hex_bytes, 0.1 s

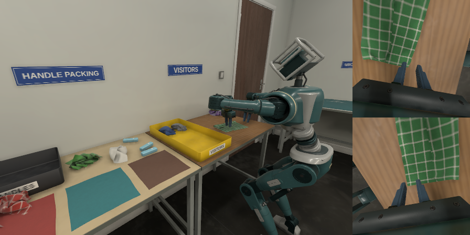R 585 447 1283, -12 99 -6, -46 -1 89, 26. L 404 445 1186, 11 99 6, 45 1 -89, 26. Base. Camera 1287, -1 30 95, 100 2 0

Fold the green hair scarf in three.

7EE7EF86C7EE7F8822C347F57F186B8067FE818C38800800800
